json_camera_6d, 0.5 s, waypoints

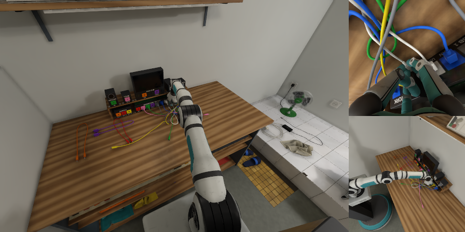R -16 -102 1161, -10 48 87, -27 -85 44, 24, tips 0 28 100, 12 -3 149, 13 13 149, -8 12 147, -9 -3 147. Base. Camera 735, 0 -73 -68
{"arm": {"position": [-0.016, -0.102, 1.161], "rotation": [-0.957, 0.197, -0.214, -0.274, -0.855, 0.440], "gripper": 0.024, "thumb": [0.000, 0.028, 0.100], "index": [0.012, -0.003, 0.149], "middle": [0.013, 0.013, 0.149], "ring": [-0.008, 0.012, 0.147], "little": [-0.009, -0.003, 0.147]}, "base": [0.000, 0.000, 0.000]}

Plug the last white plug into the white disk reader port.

{"arm": {"position": [-0.015, -0.104, 1.158], "rotation": [-0.957, 0.197, -0.214, -0.275, -0.855, 0.441], "gripper": 0.009, "thumb": [0.000, 0.028, 0.099], "index": [-0.006, 0.001, 0.138], "middle": [0.007, 0.010, 0.147], "ring": [0.004, 0.004, 0.138], "little": [0.007, 0.002, 0.136]}, "base": [0.000, 0.000, 0.000]}
